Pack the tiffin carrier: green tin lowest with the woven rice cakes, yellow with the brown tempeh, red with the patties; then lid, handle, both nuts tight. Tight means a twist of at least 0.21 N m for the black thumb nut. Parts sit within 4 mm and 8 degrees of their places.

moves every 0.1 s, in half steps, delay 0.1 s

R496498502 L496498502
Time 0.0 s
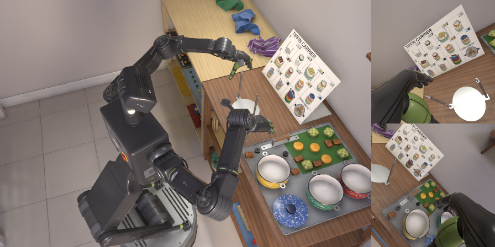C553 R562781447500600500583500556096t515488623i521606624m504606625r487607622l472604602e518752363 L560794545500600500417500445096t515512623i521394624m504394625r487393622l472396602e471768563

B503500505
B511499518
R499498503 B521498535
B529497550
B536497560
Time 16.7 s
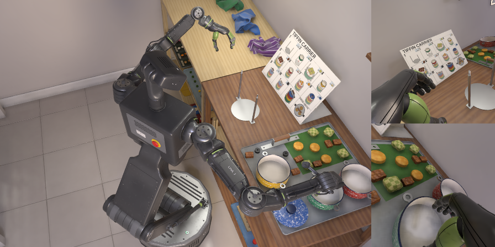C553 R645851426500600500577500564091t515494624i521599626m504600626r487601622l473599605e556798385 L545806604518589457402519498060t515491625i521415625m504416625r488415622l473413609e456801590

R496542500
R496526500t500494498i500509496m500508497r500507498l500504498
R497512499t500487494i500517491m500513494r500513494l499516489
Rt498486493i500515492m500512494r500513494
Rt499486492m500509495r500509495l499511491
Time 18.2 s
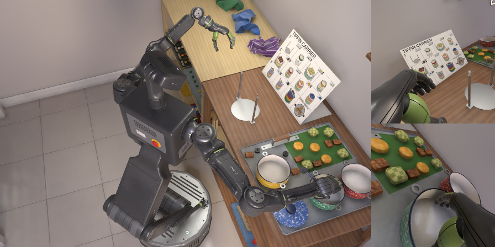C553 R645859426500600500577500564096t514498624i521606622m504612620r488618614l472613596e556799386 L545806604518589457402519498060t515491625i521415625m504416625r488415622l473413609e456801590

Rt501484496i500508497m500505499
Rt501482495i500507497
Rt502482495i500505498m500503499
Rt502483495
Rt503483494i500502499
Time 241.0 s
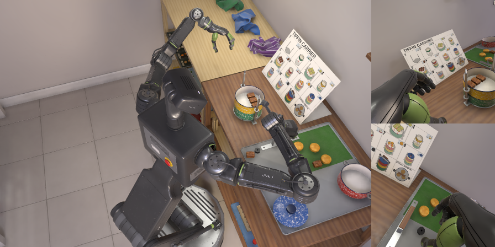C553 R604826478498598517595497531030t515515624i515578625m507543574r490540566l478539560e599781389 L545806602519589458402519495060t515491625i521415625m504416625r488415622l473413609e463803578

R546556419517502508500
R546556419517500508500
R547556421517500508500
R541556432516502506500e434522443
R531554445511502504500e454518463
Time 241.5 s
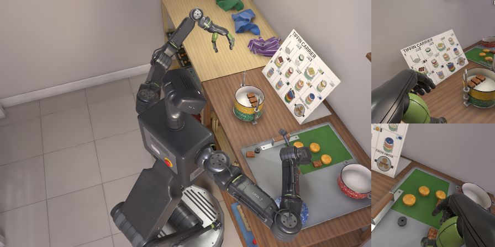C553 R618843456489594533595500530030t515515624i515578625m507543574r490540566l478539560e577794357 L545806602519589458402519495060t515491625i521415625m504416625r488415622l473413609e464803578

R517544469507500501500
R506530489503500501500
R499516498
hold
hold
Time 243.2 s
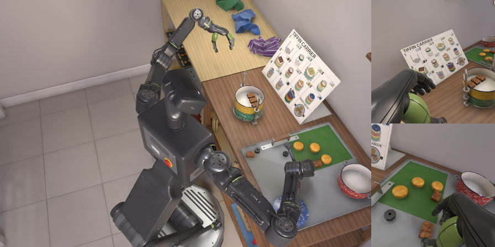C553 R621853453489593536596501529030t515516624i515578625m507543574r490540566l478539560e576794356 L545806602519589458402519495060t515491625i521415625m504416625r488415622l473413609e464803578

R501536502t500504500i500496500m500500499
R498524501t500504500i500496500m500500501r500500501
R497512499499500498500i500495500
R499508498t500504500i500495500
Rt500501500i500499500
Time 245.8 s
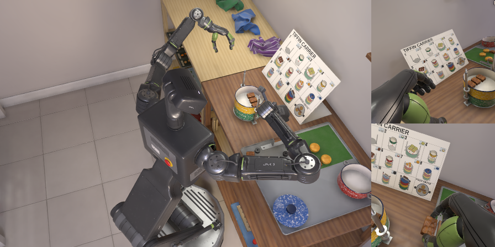C553 R595821507489593536596500529020t515522624i516570626m506544565r490541558l478541552e603776409 L545806602519589458402519495060t515491625i521415625m504416625r488415622l473413609e463803578

R494468598
R488476599
R479486598
R464500594
R451518584e470500593
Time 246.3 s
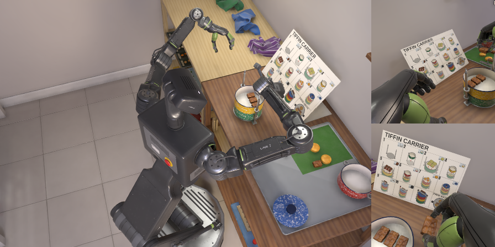C553 R592815534488593536595501530020t515522624i516570626m506544565r490541558l478541552e600770436 L544806602519589458402519495060t515491625i521415625m504416625r488415622l473413609e463803578

R440536567501498497500
R433546551
R432552534
R439550520
R455538511
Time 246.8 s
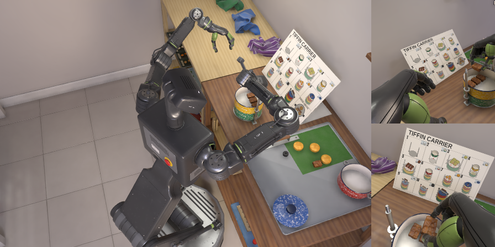C553 R576825552489593536595500531020t515522624i516570626m506544565r490541558l478541552e593773457 L544806602519589458402519495060t515491625i521415625m504416625r488415622l473413609e463803578

R472524506
R487510499
hold
hold
hold
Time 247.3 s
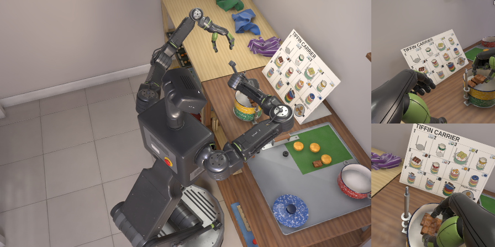C553 R569831554489593536595500531020t515522624i516570626m506544565r490541558l478541552e591776462 L544806602519589458402519495060t515491625i521415625m504416625r488415622l473413609e463803578

hold
hold
hold
R500498496
R502498495
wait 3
R496512500e495502509
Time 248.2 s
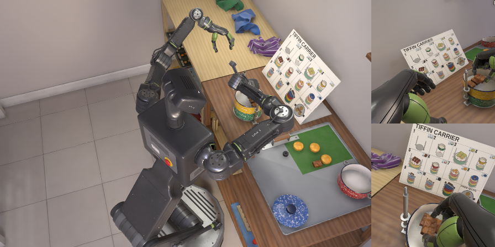C553 R569831553489593536595500531020t515522624i516570626m506544565r490541558l478541552e591776462 L544806602519589458402519495060t515491625i521415625m504416625r488415622l473413609e463803578

R491526504
R490536507
R488538507
R491532504
R494524501t501505499i500495499r500501500
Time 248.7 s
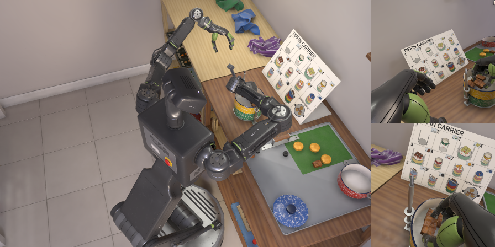C553 R567838555488593536595500531020t515522624i516570626m506544565r490541558l478541552e589780465 L544806602519589458402519495060t515491625i521415625m504416625r488415622l473413609e463803578

R496514500t501502500i500498500
Rt500499500i500501500r500499500
R498500496t500497500i501503500r500499500
R500498496t499496500i500504500
Rt500497500i500503500
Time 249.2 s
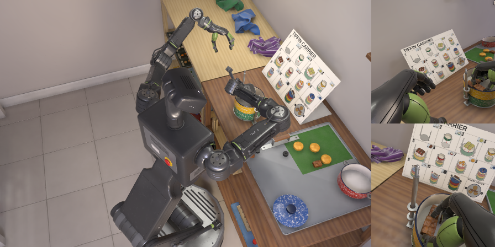C553 R566842556488593536595500531024t516520625i516573626m506544565r490541558l478541552e589783466 L544806602519589458402519495060t515491625i521415625m504416625r488415622l473413609e463803578

Rt500499500m500499503r500500502l500499502
R501494497m500499506
R501482497
R502464495m500500504r500500502l500500502e498476496
R509446490m500500503
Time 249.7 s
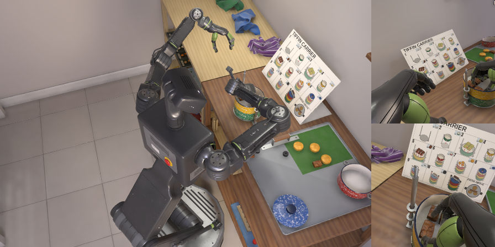C553 R566841556488593536595500531026t515518625i515575626m506543570r490541560l478540554e589782466 L544806602519589458402519495060t515491625i521415625m504416625r488415622l473413609e463803578

R513438486m500500503r500500502
R512446486r500500502l501500502
R507460491r500500502
R502478495m500500501r500500502
R501492497r500500502l500500502
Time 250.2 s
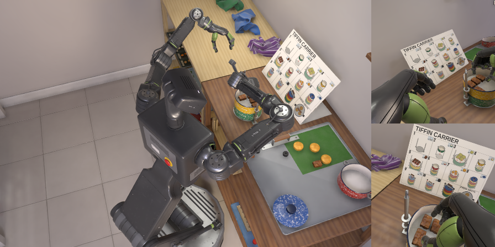C553 R569828553489593536595500531026t515518625i515575626m506543573r490541563l478540557e590775462 L544806602519589458402519495060t515491625i521415625m504416625r488415622l473413609e463803578

Rr500500502
hold
R502498495t500501500i500498500r500499502l501499501
R512494488498506501500t500506499i500493499m500500499r500499500l501499500
R528490479496512502500t500501500i500498500m500501500r500500501l501499501
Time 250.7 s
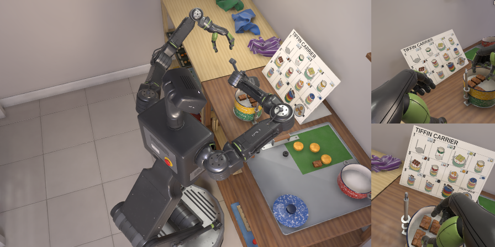C553 R569827553489593536595500531026t515518625i515575626m506543574r490541565l478540559e590774462 L544806602519589458402519495060t515491625i521415625m504416625r488415622l473413609e463803578

R549484466494522502500t499501500e510488478
R567482454493530503500m500500501e512486473
R576482443491534504500e514486468
R578484438492536506500e515490465
R575488435492538506500e515494465
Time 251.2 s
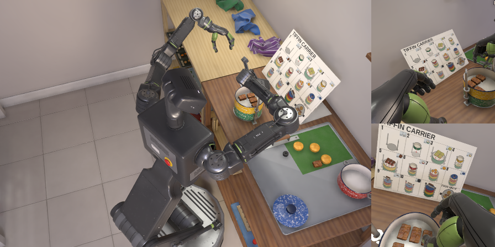C553 R584824544494594532600504509023t515520624i516573626m506544574r490541566l479539560e594771455 L544806602519589458402519495060t515491625i521415625m504416625r488415622l473413609e463803578

R572494430491538504500e515496465
R569498427491538504500e515500465
R567504423489536505500e514500466
R564510420489536505500
R560514418491538504500
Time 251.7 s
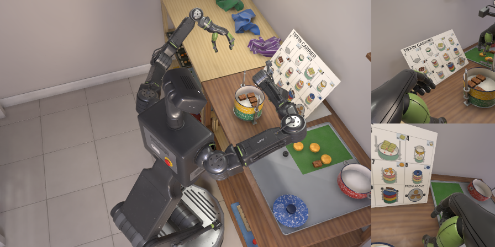C553 R604823526499597526596508474023t515520624i516573626m506543574r490541566l479539560e598770444 L544806602519589458402519495060t515491625i521415625m504416625r488415622l473413609e463803578

R557520415491538504500
R554522414489538505500
R554522414489538505500e510510463
R556522413491538504500e509510461
R555522415491536504500e509514466
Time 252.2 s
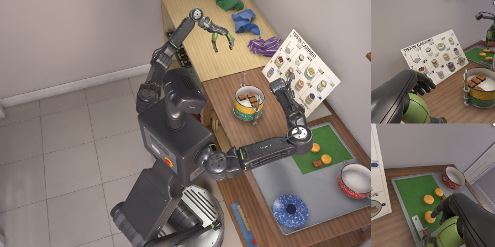C553 R620829503502599517581508441023t515520624i516573626m506543574r490541566l479539560e602774433 L544806602519589458402519495060t515491625i521415625m504416625r488415622l473413609e463803578

R555526415489536505500e505506472
R556530417491538504500e503502477
R557530419491538504500e504510479
R557532421491536504500e505518487
R556536422491536504500
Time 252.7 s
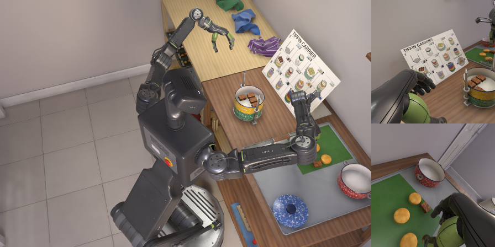C553 R638838479502600506552504415023t515520624i516573626m506543574r490541566l479539560e604777423 L544806602519589458402519495060t515491625i521415625m504416625r488415622l473413609e463803578

R551540430491534504500
R542542441493528503500
R525540463496516502500
R508532483497506499500
R500516496
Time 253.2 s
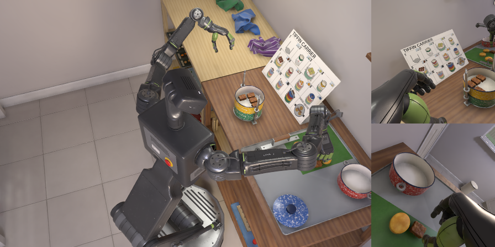C553 R649848464499600500531501405023t515520624i516573626m506543574r490541566l479539560e605783422 L545806602519589458402519495060t515491625i521415625m504416625r488415622l473413609e463803578

hold
hold
hold
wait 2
R496498502
hold
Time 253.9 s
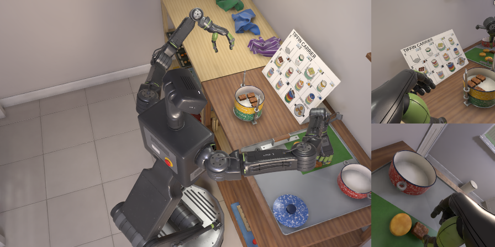C553 R649850464500600500530500405023t515520624i516573626m506543574r490541566l479539560e605784422 L545806602519589458402519495060t515491625i521415625m504416625r488415622l473413609e463803578

hold
hold
R497508499500506500500
R497518497500510500500t500501500i499498500
R497532497500510500500t501506499i500493499m500500499r500500499l500500499
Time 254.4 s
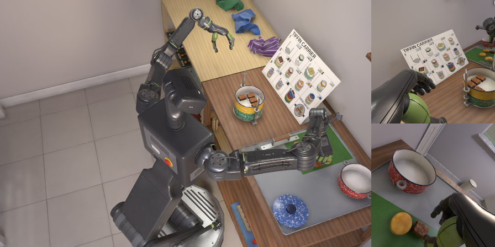C553 R648852464500600500528500404023t515520624i516573626m506543574r490541566l479539560e605785423 L545806602519589458402519495060t515491625i521415625m504416625r488415622l473413609e463803578

R497540499502510499500t501501500i500498500m499500500r500499500l500501500
R497538499t500501500l500501500e499516513
R497526499500502500500t500503500i500495500l500500501
R499514498
R499506498t500504500i500494500m501500500
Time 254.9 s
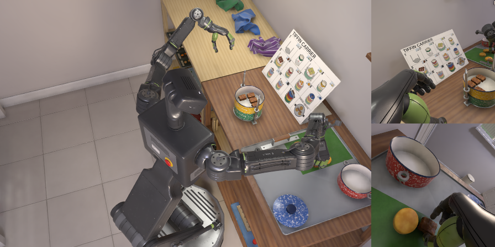C553 R648861464500600500522500402016t515524624i516568626m506543574r490540566l479539560e605789426 L545806602519589458402519495060t515491625i521415625m504416625r488415622l473413609e463803578

R499502498t500499500i500499499
Rt500504499i500495498m500500499r500501499l500500499
Rt501507499i501493498m500500497r500500497l501500497
hold
R497496497m500500497r500500497l501500497
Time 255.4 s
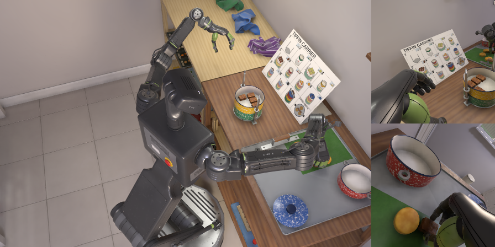C553 R648862464500600500522500403013t515526624i516565625m506544572r490540565l479539558e605790426 L545806602519589458402519495060t515491625i521415625m504416625r488415622l473413609e463803578

R490492491m500500497r500500497l500500497
R485488485m500500497r500500497
R483492481m500500497r500500497l500500498
R484500483t500504499i500495499
R491506489t500502500i500498500m500500501r500500501l501500500
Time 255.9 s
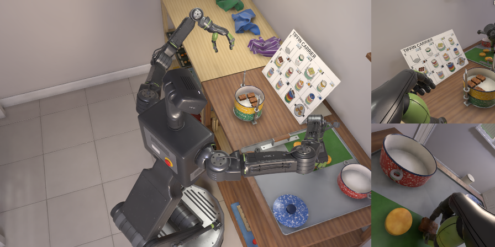C553 R646861461500600500522500403013t515526624i516565625m506544568r490540560l479539554e605788422 L545806602519589458402519495060t515491625i521415625m504416625r488415622l473413609e463803578

R496504495t500499500i500501500l500500501
Rt500497500i500503500
Rt500496500i500504500
hold
R499498498i500503500m500500502r500500502l500500502
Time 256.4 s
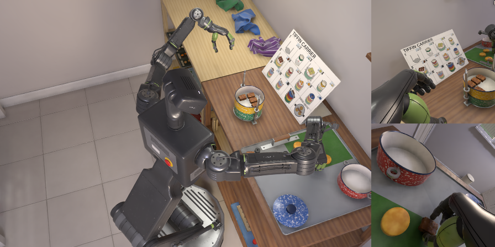C553 R645862460500600500522500403019t515523625i516568625m506544569r490539561l478539555e605789421 L545806602519589458402519495060t515491625i521415625m504416625r488415622l473413609e463803578

R499496498i500502500
R499488498i500502500m500499503r500500502l500500503
R497478499m500500502r500500502
R497466499m500500502
R497460499m500501502r500500502l501500501
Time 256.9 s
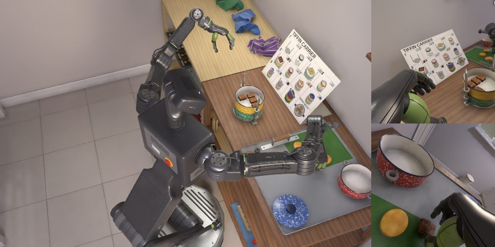C553 R645859460500600500522500403021t515521625i516571626m506543572r490539564l478539558e605788420 L545806602519589458402519495060t515491625i521415625m504416625r488415622l473413609e463803578

R499464498r500501501
R500476500r500501501
hold
R498494501
R497498499
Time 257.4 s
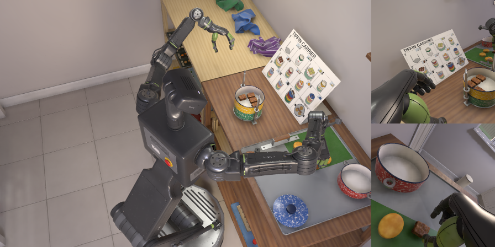C553 R645852460500600500522500402022t515521625i516572626m507544574r490540566l479539559e605785419 L545806602519589458402519495060t515491625i521415625m504416625r488415622l473413609e463803578

hold
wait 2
R499496498500496500500t500494500i500507500
R499496498500488500500e500492500
R499494498500478500500
R497494499500472500500
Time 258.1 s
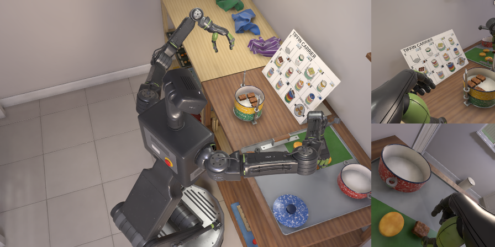C553 R645852460500600500528500404029t515516625i516578626m506544574r490540566l479539559e605784419 L545806602519589458402519495060t515491625i521415625m504416625r488415622l473413609e463803578

R497494499502468499500
R498494496502466499500
R499492498501464502500
R499492498501462502500
R499492498500462500500e496488476
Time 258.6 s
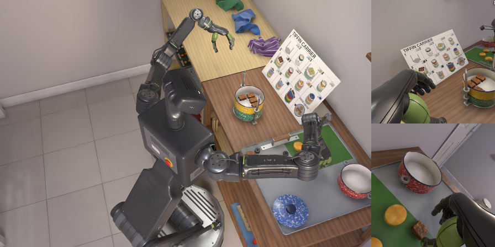C553 R645851461499600500557500418031t515516625i516579626m506544574r490540566l479539559e605782412 L545806602519589458402519495060t515491625i521415625m504416625r488415622l473413609e463803578

R497494499500464500500
R497492499502464499500
R499494498502464499500
R499492498500464500500
R499494498500464500500
